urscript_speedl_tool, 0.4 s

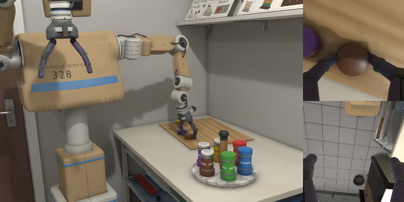R -264 100 962, 0 100 0, 88 0 48, 126, tips 0 -74 146, 0 74 147. L 181 541 1627, 22 95 20, 66 0 -75, 50, tips 0 33 146, 0 -34 147. Base. Camera 568, -1 21 98, 100 4 0

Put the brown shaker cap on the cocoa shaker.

speedl(in_tool([0.001, -0.001, 0.000, 0.00, 0.00, 0.00]), a=5) # right
rq_move(0) # right
set_thumb([0.000, 0.000, 0.000]) # right
set_index([0.000, 0.000, 0.000]) # right
speedl(in_tool([-0.013, 0.068, -0.159, -0.02, -0.01, 0.06]), a=5) # left
rq_move(189) # left
set_thumb([0.000, -0.051, -0.023]) # left
set_index([0.000, 0.070, -0.039]) # left
set_base([0.000, 0.000, 0.000])
